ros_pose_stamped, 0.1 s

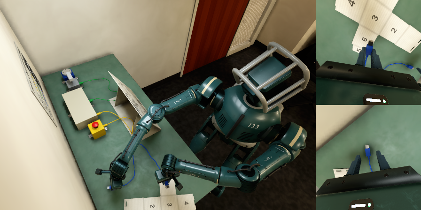R 681 -308 59, 24 -15 -96, -55 -83 -1, 46. L 493 -106 107, 4 6 -100, 88 -47 1, 16. Base. Camera 769 8 1089, -49 -38 -79, -67 74 6
right_pose: {position: {x: 0.6809, y: -0.3077, z: 0.0593}, orientation: {x: 0.948, y: -0.285, z: 0.140, w: 0.038}}
right_gripper: {position: 0.0458}
left_pose: {position: {x: 0.4934, y: -0.1057, z: 0.1067}, orientation: {x: -0.856, y: -0.515, z: -0.031, w: 0.015}}
left_gripper: {position: 0.0158}
base: {forward: 0.0000, left: 0.0000, turn_left: 0.000}

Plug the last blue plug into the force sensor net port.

right_pose: {position: {x: 0.6831, y: -0.3075, z: 0.0393}, orientation: {x: 0.944, y: -0.293, z: 0.146, w: 0.041}}
left_pose: {position: {x: 0.4933, y: -0.1057, z: 0.1069}, orientation: {x: -0.856, y: -0.515, z: -0.031, w: 0.015}}
left_gripper: {position: 0.0003}
base: {forward: 0.0000, left: 0.0001, turn_left: 0.000}
